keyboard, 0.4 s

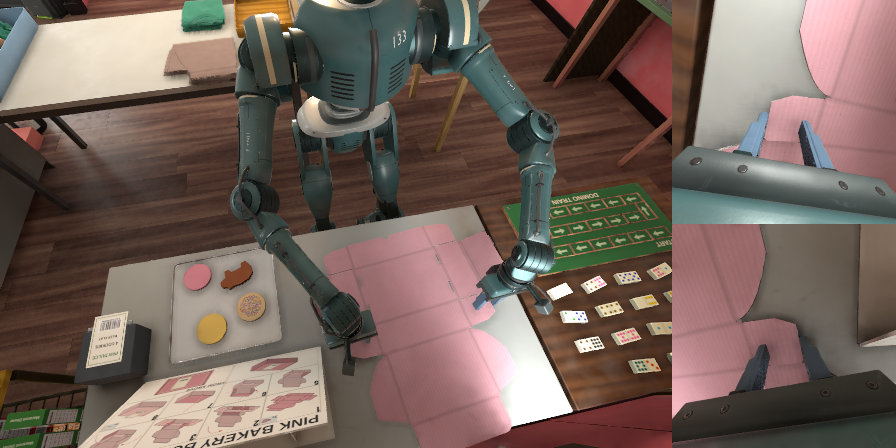R 40 807 129, 18 98 -10, -95 15 -26, 42. L 378 806 224, -11 98 -18, -95 -16 -27, 42. Base. Camera 831, -1 87 49, 100 1 0

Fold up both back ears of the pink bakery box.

R> d15 r38 w4 i4 l16 x2 L> a16 r38 s5 k4 j16 x2
